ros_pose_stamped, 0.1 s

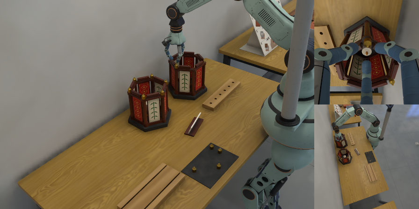R 590 77 251, 0 0 -100, 86 -51 0, 32, tips 0 -24 146, 21 12 147, -21 12 147. Base. Camera -377 1266 1069, 55 -59 -59, -75 -66 -4
pose: {position: {x: 0.5898, y: 0.0766, z: 0.2512}, orientation: {x: -0.868, y: -0.496, z: -0.003, w: 0.000}}
gripper: {position: 0.0319}
thumb: {thumb_x: 0.0000, thumb_y: -0.0240, thumb_z: 0.1463}
index: {index_x: 0.0209, index_y: 0.0122, index_z: 0.1466}
middle: {middle_x: -0.0205, middle_y: 0.0118, middle_z: 0.1468}
base: {forward: 0.0000, left: 0.0000, turn_left: 0.000}

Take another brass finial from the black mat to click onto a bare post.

pose: {position: {x: 0.5703, y: 0.0951, z: 0.2612}, orientation: {x: -0.853, y: -0.523, z: -0.003, w: 0.000}}
gripper: {position: 0.0317}
thumb: {thumb_x: 0.0000, thumb_y: -0.0247, thumb_z: 0.1454}
index: {index_x: 0.0208, index_y: 0.0121, index_z: 0.1467}
middle: {middle_x: -0.0205, middle_y: 0.0116, middle_z: 0.1469}
base: {forward: 0.0000, left: 0.0003, turn_left: 0.000}
